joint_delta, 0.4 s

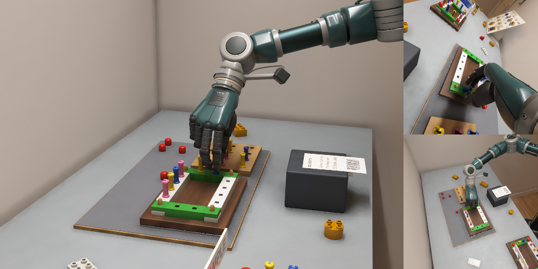R joints 97 123 -110 83 128 -61 -83, 214 -627 68, 7 -4 -100, 90 44 4, 18, tips 15 30 124, 23 63 126, 7 63 125, -10 41 64, -22 40 56. Torso joints 669. Base. Camera 829 74 443, -60 -73 -33, -77 64 0

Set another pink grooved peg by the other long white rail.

R468526549526488516574499t500500500i500500500m500500500r500500502l501500503 B500500500
